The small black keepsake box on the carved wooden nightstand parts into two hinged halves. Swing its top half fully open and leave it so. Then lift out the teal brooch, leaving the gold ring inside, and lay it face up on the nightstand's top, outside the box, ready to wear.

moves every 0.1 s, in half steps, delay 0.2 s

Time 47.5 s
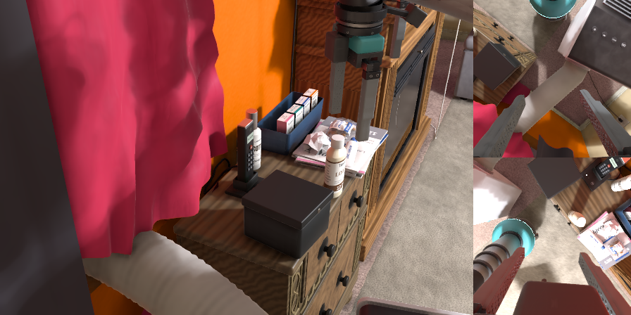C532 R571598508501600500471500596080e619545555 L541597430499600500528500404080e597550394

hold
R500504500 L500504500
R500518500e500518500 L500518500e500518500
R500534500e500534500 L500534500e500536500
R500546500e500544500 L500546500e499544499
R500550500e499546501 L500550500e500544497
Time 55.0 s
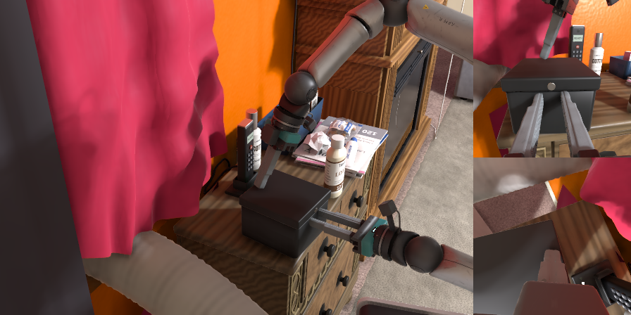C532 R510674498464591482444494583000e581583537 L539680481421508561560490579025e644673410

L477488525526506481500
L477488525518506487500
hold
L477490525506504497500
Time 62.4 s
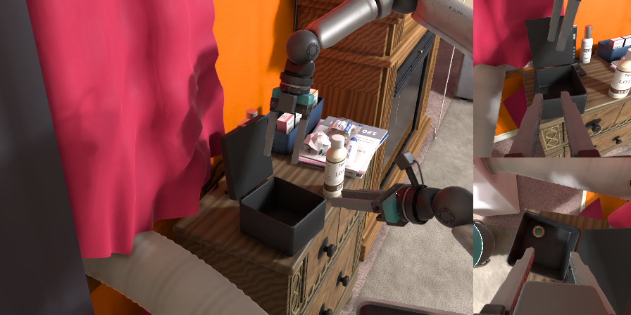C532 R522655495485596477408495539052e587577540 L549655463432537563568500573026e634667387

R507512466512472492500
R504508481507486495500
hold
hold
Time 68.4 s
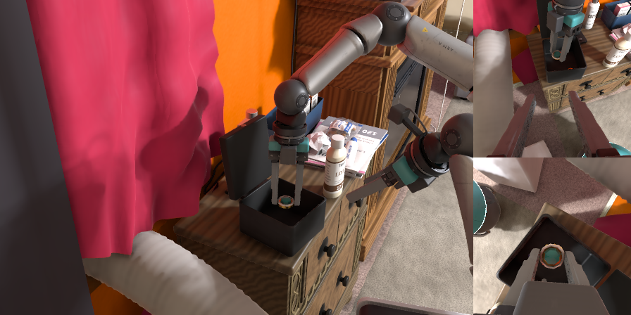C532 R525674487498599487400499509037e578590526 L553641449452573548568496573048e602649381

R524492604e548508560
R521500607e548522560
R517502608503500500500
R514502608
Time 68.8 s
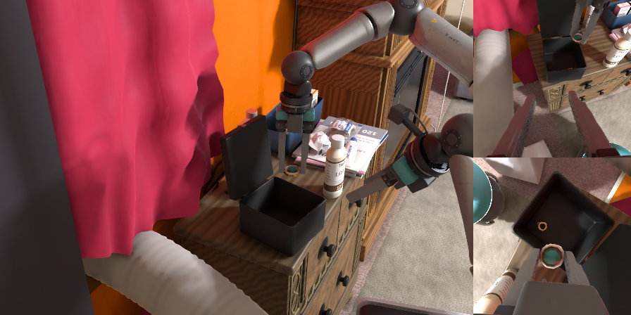C532 R530668507499599486400500509037e589589540 L553641449452573548568496573048e602649381

R510500607
R505502609
R504510605
R502540586
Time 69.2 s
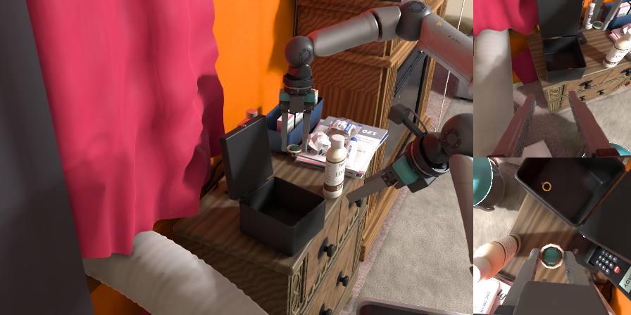C532 R532669531499599487400500509037e598596551 L553641449452573548568496573048e602649381

R501572561
R498596531
R497602509
R497588500
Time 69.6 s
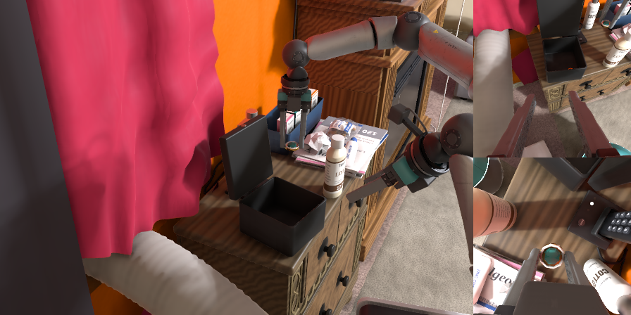C532 R533680548499599487400501509037e599603554 L553641449452573548568496573048e602649381

R497568500
R499548499
R499532499
R500520500
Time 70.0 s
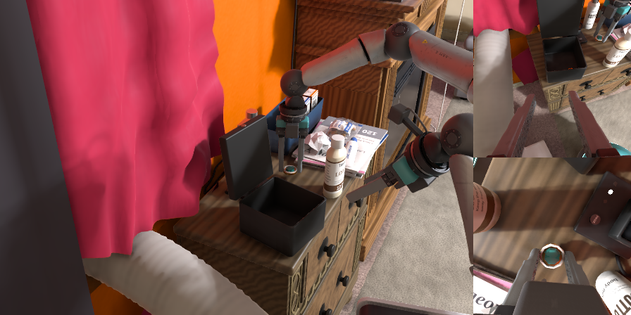C532 R533698548499599487400501509037e594608552 L553641449452573548568496573048e601649381

R500512500
R499506499
hold
hold
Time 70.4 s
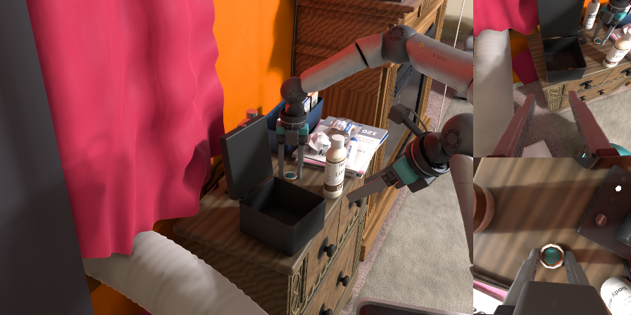C532 R533701548499599487400500509037e593610551 L553641449452573548568496573048e601649381

R500502500499500501512
R500500500
R503498500
R503496500
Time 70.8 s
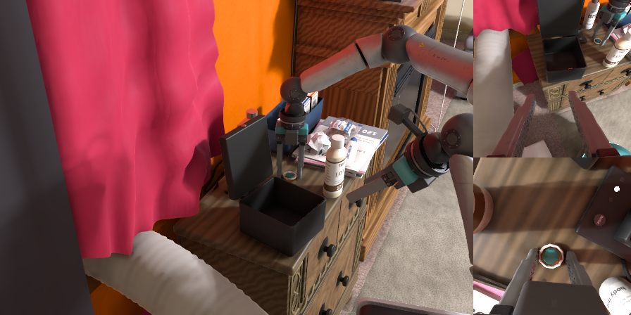C532 R532701548498599487400499509046e593610551 L553641449452573548568496573048e602649381

R500488500
R500476500
R500448500
R503424500
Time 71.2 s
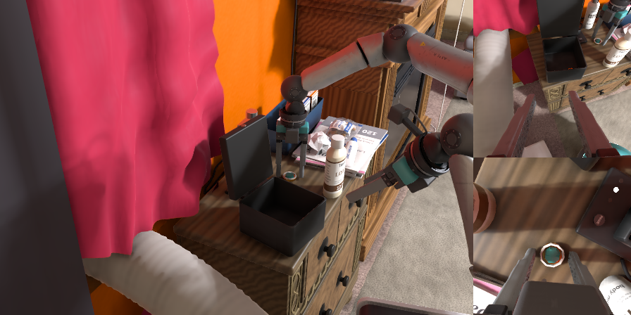C532 R533699548499599487400500509049e593610551 L553641449452573548568496573048e601649381

R507414495e529474513
R511412491
R517414488501500499500
R521418486
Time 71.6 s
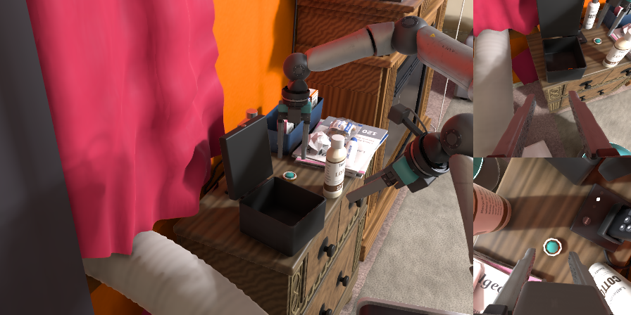C532 R533683547498599487400499509049e599606554 L553641449452573548568496573048e601649381

R517430488
R512446490
R508472494
hold
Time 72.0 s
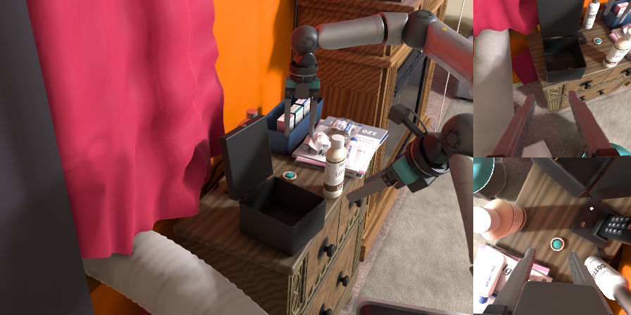C532 R537667545498599487400500509049e605603557 L553641449452573548568496573048e601649381

R500500500
hold
hold
hold
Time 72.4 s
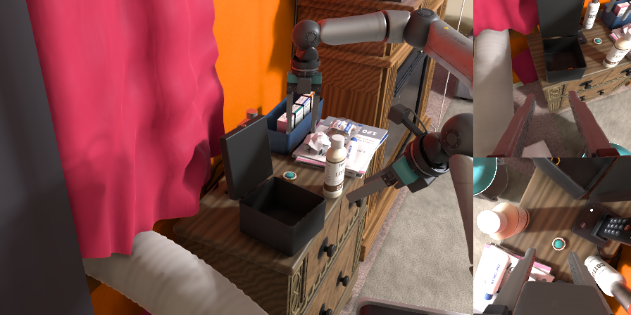C532 R538664544499599487400500509049e606602557 L553641449452573548568496573048e601649381

hold
hold
hold
hold
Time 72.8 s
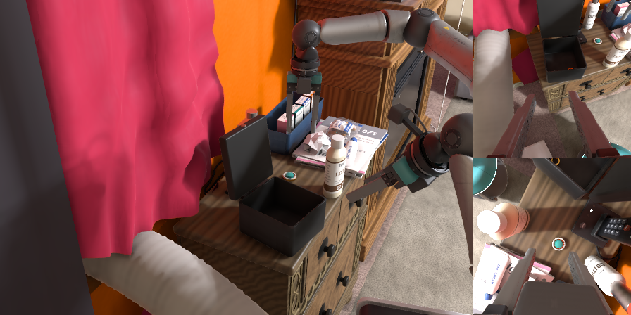C532 R538664544499599487400500509049e606602557 L553641449452573548568496573048e601649381

hold
hold
hold
hold
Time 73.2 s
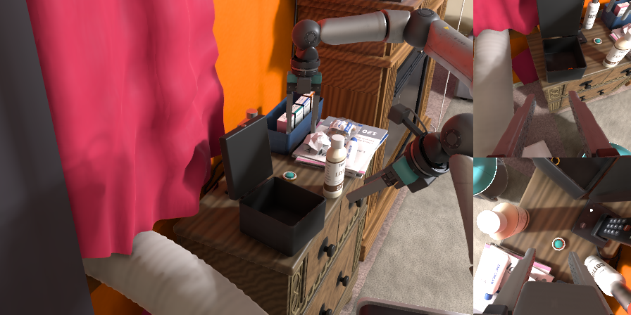C532 R538664544499599487400500509049e606602557 L553641449452573548568496573048e601649381

done
